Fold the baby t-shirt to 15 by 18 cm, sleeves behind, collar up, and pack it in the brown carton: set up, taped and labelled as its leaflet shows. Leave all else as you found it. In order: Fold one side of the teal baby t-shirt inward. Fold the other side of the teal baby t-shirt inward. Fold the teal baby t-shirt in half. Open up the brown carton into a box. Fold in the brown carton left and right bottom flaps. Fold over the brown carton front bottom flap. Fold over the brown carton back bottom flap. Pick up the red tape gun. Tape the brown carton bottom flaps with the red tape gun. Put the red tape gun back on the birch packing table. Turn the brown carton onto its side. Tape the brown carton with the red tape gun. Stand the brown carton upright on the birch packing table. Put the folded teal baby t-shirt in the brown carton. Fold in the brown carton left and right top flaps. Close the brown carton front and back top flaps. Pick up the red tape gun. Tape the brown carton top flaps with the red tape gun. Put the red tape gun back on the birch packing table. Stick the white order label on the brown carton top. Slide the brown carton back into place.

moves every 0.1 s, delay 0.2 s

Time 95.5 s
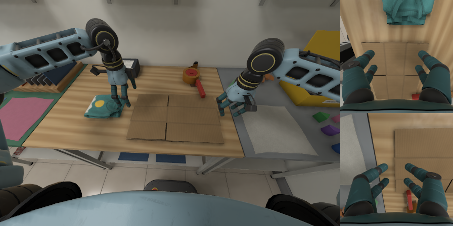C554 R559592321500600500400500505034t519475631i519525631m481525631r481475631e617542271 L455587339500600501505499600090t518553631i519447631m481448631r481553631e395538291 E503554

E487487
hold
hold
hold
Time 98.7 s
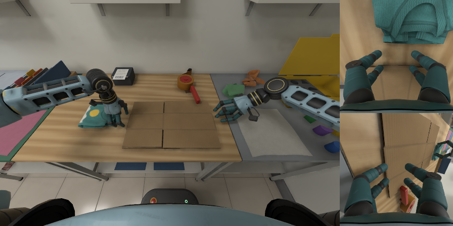C551 R560608334429570500430429500034t519475631i519525631m481525631r481475631e622556262 L440615335500600500501500600060t518538631i519462631m481462631r481538631e387549280 E500552

R496512499
hold
R499501499
hold
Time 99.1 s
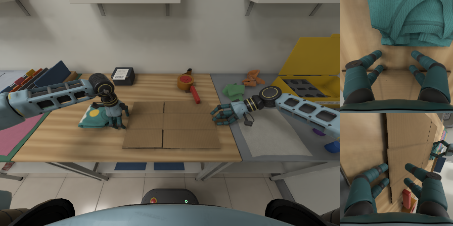C551 R558614334424565501435424500034t519475631i519525631m481525631r481475631e622558263 L440619335500600500501500600060t518538631i519462631m481462631r481538631e387550280 E500552

hold
R498499499
R497500499
R495500499e498497506
R495500499e498497506
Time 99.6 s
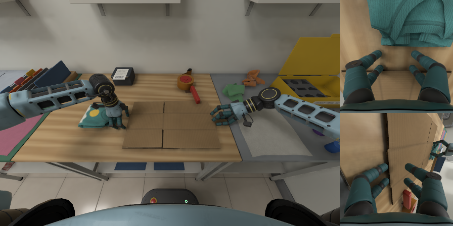C551 R558615334423564501436423500034t519475631i519525631m481525631r481475631e622559263 L440619335500600500501500600060t518538631i519462631m481462631r481538631e387550281 E500552

R495499499e499498503
R495499499 Le501498502
hold
hold
